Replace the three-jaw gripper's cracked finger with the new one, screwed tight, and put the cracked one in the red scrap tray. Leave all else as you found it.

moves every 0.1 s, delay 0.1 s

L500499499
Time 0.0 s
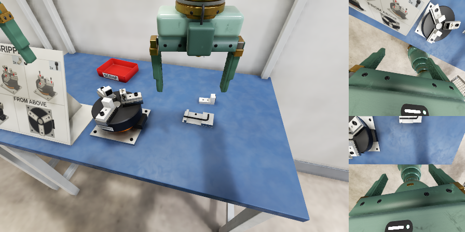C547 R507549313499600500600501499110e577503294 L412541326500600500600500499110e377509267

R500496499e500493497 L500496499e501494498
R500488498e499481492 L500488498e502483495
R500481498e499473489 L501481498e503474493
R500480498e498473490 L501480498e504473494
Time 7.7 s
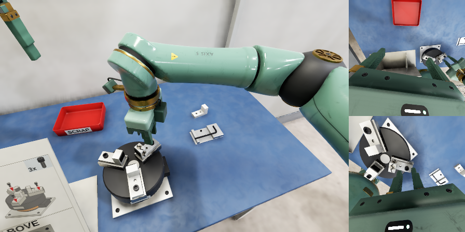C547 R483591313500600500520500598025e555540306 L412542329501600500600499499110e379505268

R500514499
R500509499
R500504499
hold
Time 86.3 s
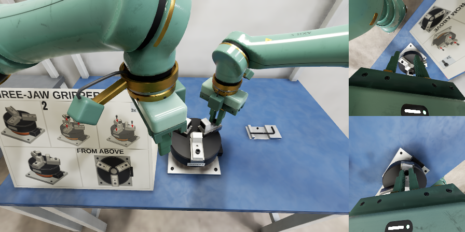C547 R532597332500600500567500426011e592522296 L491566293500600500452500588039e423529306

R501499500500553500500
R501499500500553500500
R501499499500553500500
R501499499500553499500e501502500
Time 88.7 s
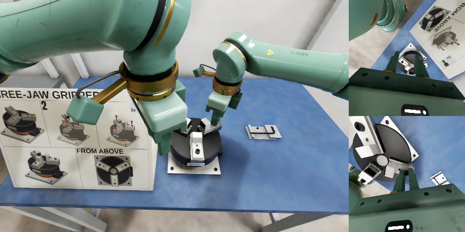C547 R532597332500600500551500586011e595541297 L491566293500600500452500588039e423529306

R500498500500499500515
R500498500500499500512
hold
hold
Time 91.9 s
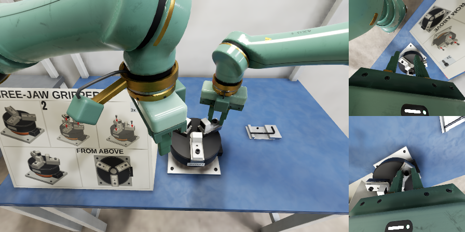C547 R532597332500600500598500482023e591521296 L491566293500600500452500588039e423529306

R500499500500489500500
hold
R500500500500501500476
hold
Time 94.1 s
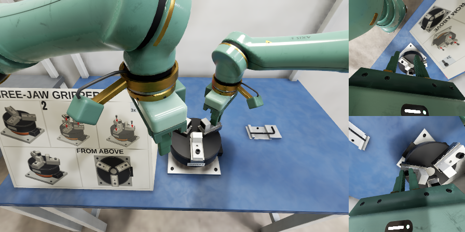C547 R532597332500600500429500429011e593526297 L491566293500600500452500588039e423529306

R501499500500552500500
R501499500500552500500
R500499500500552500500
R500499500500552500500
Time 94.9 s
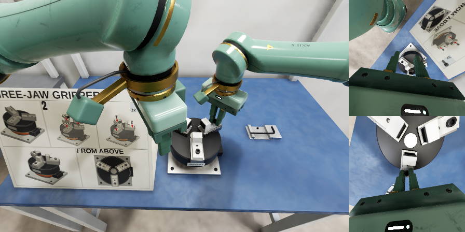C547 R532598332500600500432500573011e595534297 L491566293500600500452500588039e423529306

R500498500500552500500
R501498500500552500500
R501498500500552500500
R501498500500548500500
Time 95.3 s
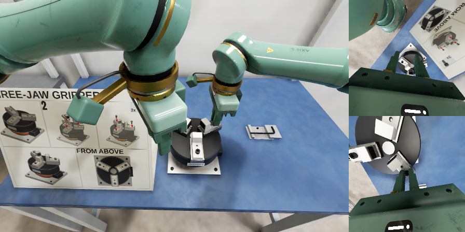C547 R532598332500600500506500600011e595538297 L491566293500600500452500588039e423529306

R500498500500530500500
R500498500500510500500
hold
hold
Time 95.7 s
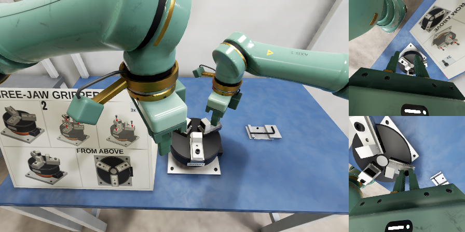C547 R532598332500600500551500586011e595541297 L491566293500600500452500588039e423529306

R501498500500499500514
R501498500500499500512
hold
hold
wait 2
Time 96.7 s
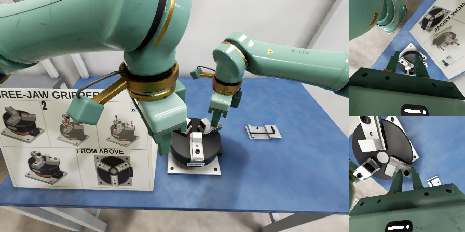C547 R532597332500600500529500596023e595540297 L491566293500600500452500588039e423529306

R500499499500447500500
R500499500500447500500
R500500500500448500500
R500500499500448500500
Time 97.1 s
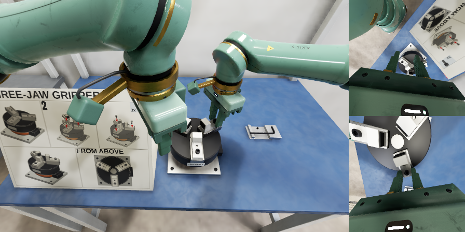C547 R532597332500600500451500587023e595535297 L491566293500600500452500588039e423529306

R500499499500448500500
R500499499500448500500
R500500500500447500500
R500499499500447500500
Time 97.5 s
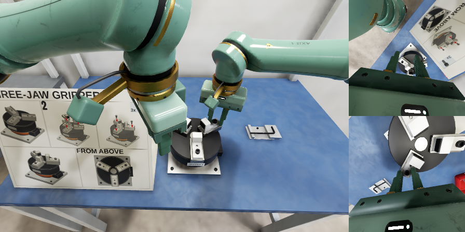C547 R532597332500600499403500525023e594532297 L491566293500600500452500588039e423529306

R500499499500448501500
R500499499500449501500
R500500500500448500500
R500500500501448500500
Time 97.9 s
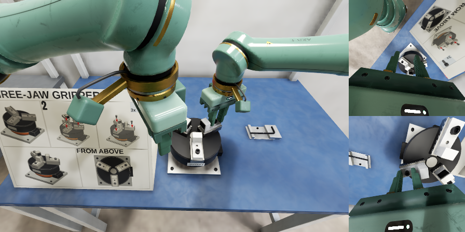C547 R532597332500600499415500447023e594528297 L491566293500600500452500588039e423529306

R500499499500448500500
R500499499500447500500
R500499500500448500500
R500500500500449500500
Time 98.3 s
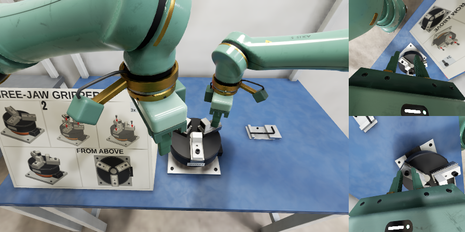C547 R532597332500600500479500402023e593525297 L491566293500600500452500588039e423529306

R500499500500448500500
R500499499499448500500
R500500499499447500500
R500500499500447500500
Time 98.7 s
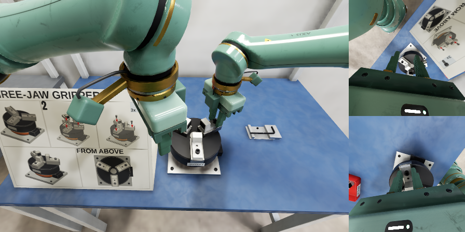C547 R532597332500600500556500417023e592523297 L491566293500600500452500588039e423529306

R500499500500448501500
R500499500500448500500
R500500499500452500500
R499499499500470500500
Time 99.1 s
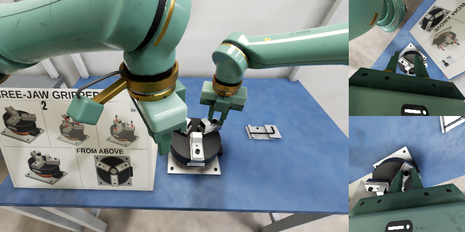C547 R532597332500600500598500482023e591521296 L491566293500600500452500588039e423529306

R500499500500490500500
hold
R500500500500501500477
hold
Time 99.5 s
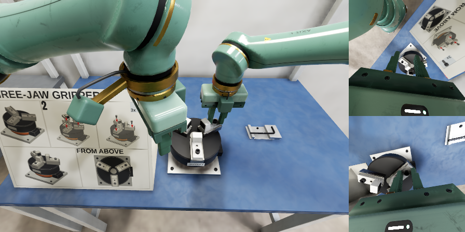C547 R532597332500600500600500500022e591520296 L491566293500600500452500588039e423529306

hold
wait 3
R501499499500522500500
R501499499500545500500
R501499499500552500500
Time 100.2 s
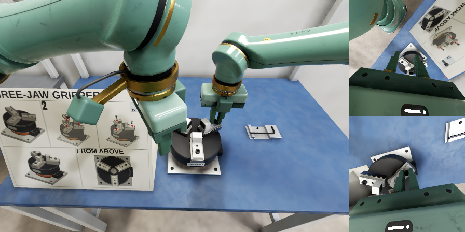C547 R532597332500600500599500486011e591520296 L491566293500600500452500588039e423529306

R501499499500552500500
R500499499500553500500
R500499499500553500500e501502500
R501499499500553500500
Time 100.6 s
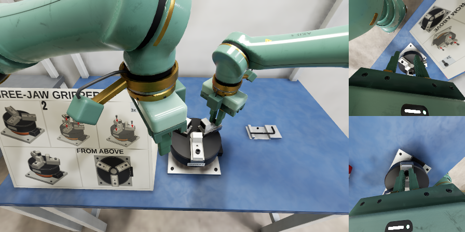C547 R532597332500600500558500419011e592523296 L491566293500600500452500588039e423529306

R501499499500553499500
R501499499500552499500
R501499499500552500500
R501499499500553500500
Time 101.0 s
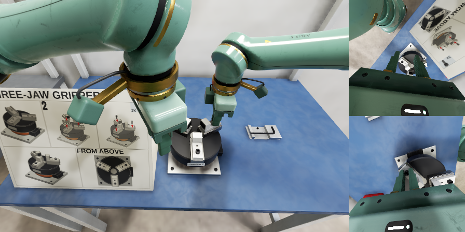C547 R532598332500600500481500402011e593524297 L491566293500600500452500588039e423529306

R501499499500553500500
R501499499500552500500
R501499499500553500500
R500499499500553500500
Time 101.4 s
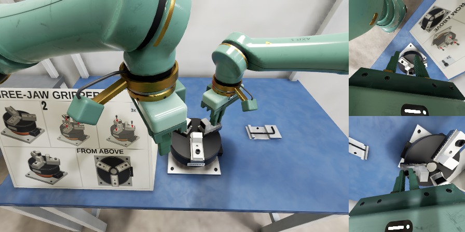C547 R532598332500600500416500446011e594527297 L491566293500600500452500588039e423529306

R500499500500553500500
R500499500500552500500
R501499500500553500500
R501499500500553500500
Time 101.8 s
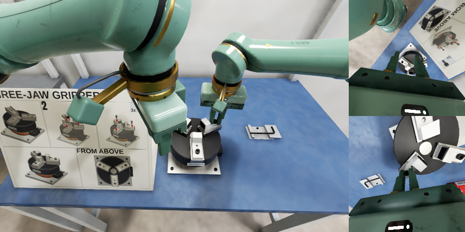C547 R532598332500600500403500524011e594531297 L491566293500600500452500588039e423529306

R501499500500552500500
R500499500500552500500
R500499500500552500500
R500499500500552500500
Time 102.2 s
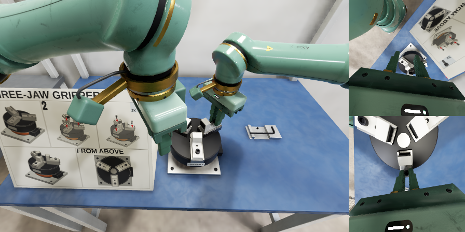C547 R532598332500600500450500587011e595535297 L491566293500600500452500588039e423529306

R500499500500549500500
R500499500500531500500
R500499500500511500500
hold
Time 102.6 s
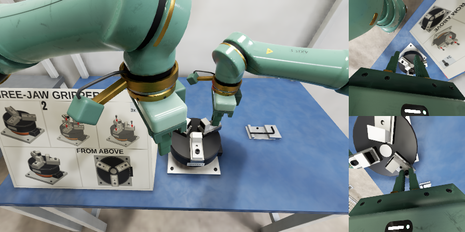C547 R532598332500600500513500599012e595539297 L491566293500600500452500588039e423529306

hold
R500499500500500500514
R500499500500500500512
hold
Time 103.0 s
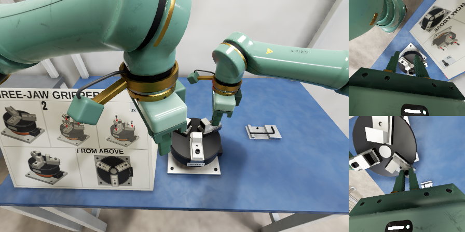C547 R532598332500600500515500599024e595539297 L491566293500600500452500588039e423529306

hold
R500496499
R500490499
R500482499501499500500
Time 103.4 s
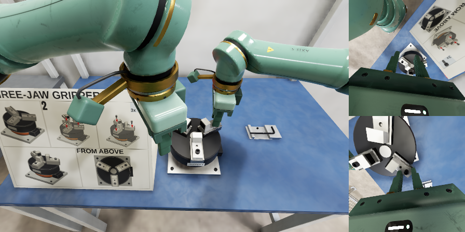C547 R532596332500600500515500599024e595538297 L491566293500600500452500588039e423529306

R501474499501498500500
R506473499501490500489
R512479500503478499500e511480492
R519488501505466498500
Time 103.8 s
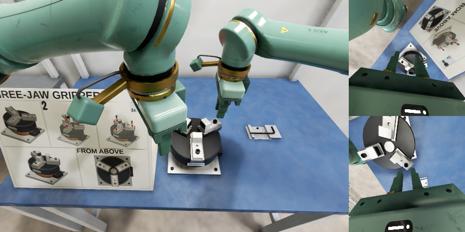C547 R534586332500600502503498600013e596532296 L491566293500600500452500588039e423529306

R525495501507456497500
R528501500508450496500
R529506500508448494500
R529510500508448492500
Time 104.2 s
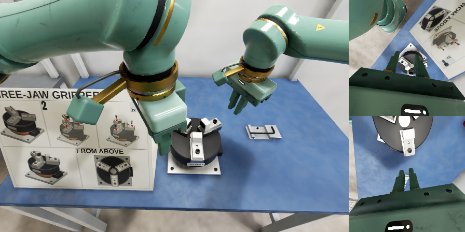C547 R545585333500599513439490578013e606527289 L491566293500600500452500588039e423529306

R528512499508448490500
R529514498508448488500
R529515498508449487500
R529516499508449486500e519501477
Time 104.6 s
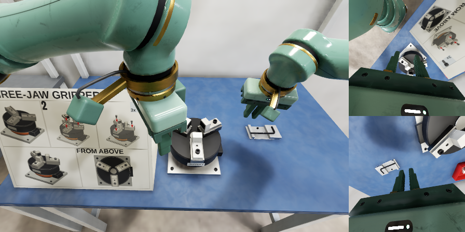C547 R558591332501597526400498509013e616528280 L491566293500600500452500588039e423529306

R529518498509450484500
R529517498509451482500
R529518498508450480500
R528518498508452479500
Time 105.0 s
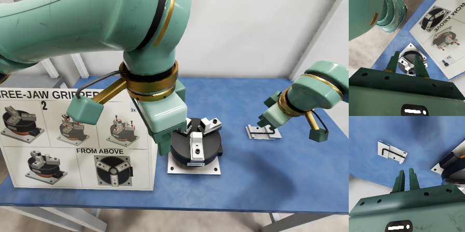C547 R571599331501592538426526438013e625529268 L491566293500600500452500588039e423529306

R527518499508455478500
R523519502507462481500
R518523506505472485500
R511521508503484491500
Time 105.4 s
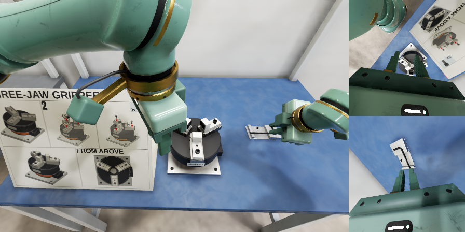C547 R582608332501588548487548413013e631533259 L491566293500600500452500588039e423529306

R504516507501493496500
R500509505
R500504503
hold
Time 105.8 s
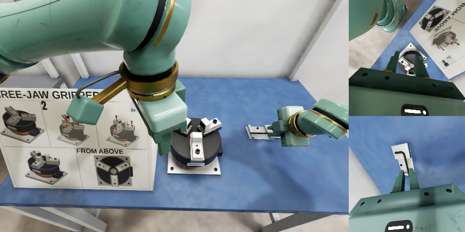C547 R584614335501587550499550413013e630536260 L491566293500600500452500588039e423529306

hold
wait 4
R501506503
R503512506
R504518509501501500500
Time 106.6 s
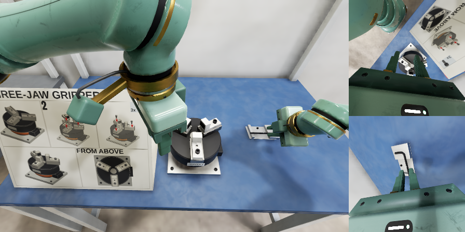C547 R584616335501587550499550413013e630536261 L491566293500600500452500588039e423529306

R504521511
R502517510
R500512507
hold
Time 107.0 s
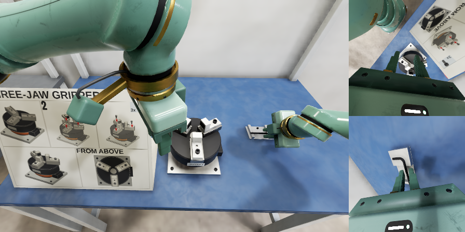C547 R586624340501587550498550413013e627539266 L491566293500600500452500588039e423529306

R500501500
hold
hold
R500499500500500500487
hold
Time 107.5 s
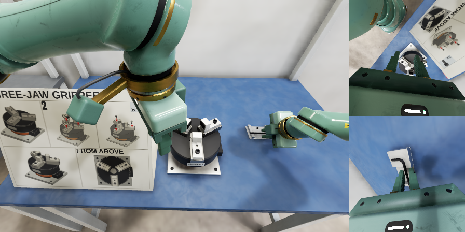C547 R586626341501586550498550414013e627540267 L491566293500600500452500588039e423529306

hold
hold
hold
hold
R500493499
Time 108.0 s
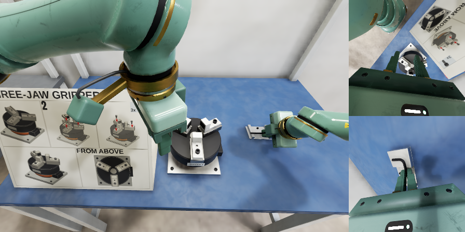C547 R586625341501586550498550414005e627540267 L491566293500600500452500588039e423529306

R499485499
R495473499498500502500
R491462498495501505500
R483454498490502509500
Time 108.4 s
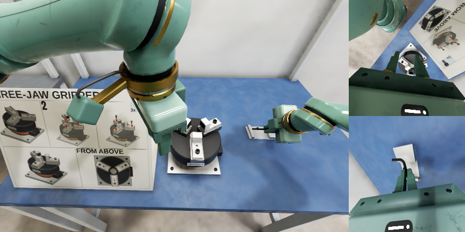C547 R585616340499587549497548413005e628537265 L491566293500600500452500588039e423529306

R476451497486502512500
R471450497484503514500
R468451496482503516500e489479513 Le499500500
R462456495478504519500e484480519
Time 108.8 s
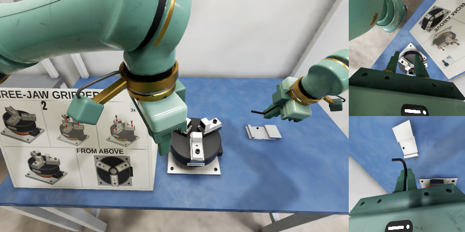C547 R574595340484594530485528405005e627529266 L491566293500600500452500588039e423529306

R455461495473505521500e478488528
R448468495468506523500e472496535
R443474494465506524500e468504537
R442478495464506524500
